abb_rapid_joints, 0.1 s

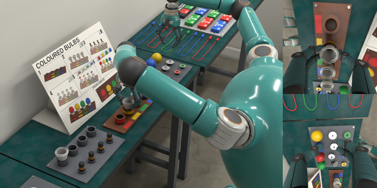R joints 111 88 -70 82 100 -96 -158, 557 -416 113, 1 0 -100, -100 1 -1, 34, tips 0 -26 145, 12 25 147, -12 25 147. L joints 141 39 -109 82 -59 71 61, 538 11 51, -3 0 -100, 100 -2 -3, 31, tips 0 25 145, 12 -24 146, -12 -23 147. Torso joints 350. Base. Camera -173 1337 1143, 36 -74 -57, -89 -45 2
T_ROB_R: MoveAbsJ [110.6,87.7,-69.7,82.4,99.9,-96.5,-157.6], vmax, fine, tool0;
T_ROB_R: g_MoveTo 33.9;
T_ROB_R: Set_thumb [0.0,-26.1,145.1];
T_ROB_R: Set_index [11.5,25.0,146.5];
T_ROB_R: Set_middle [-11.5,25.0,146.5];
T_ROB_L: MoveAbsJ [141.4,38.8,-109.1,82.4,-58.7,71.1,60.9], vmax, fine, tool0;
T_ROB_L: g_MoveTo 31.5;
T_ROB_L: Set_thumb [0.0,24.9,144.9];
T_ROB_L: Set_index [11.5,-23.9,146.1];
T_ROB_L: Set_middle [-11.5,-23.4,146.6];
Set_torso [350.0];
Set_base [0.0,0.0,0.0];

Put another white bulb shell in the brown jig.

T_ROB_R: g_MoveTo 34.5;
T_ROB_R: Set_thumb [0.0,-26.4,145.2];
T_ROB_R: Set_index [11.5,25.4,146.6];
T_ROB_R: Set_middle [-11.5,25.4,146.6];
T_ROB_L: MoveAbsJ [141.2,38.8,-109.2,82.6,-58.9,70.8,60.9], vmax, fine, tool0;
T_ROB_L: g_MoveTo 17.8;
T_ROB_L: Set_thumb [0.0,25.9,144.9];
T_ROB_L: Set_index [11.5,-22.9,146.1];
T_ROB_L: Set_middle [-11.5,-22.5,146.6];
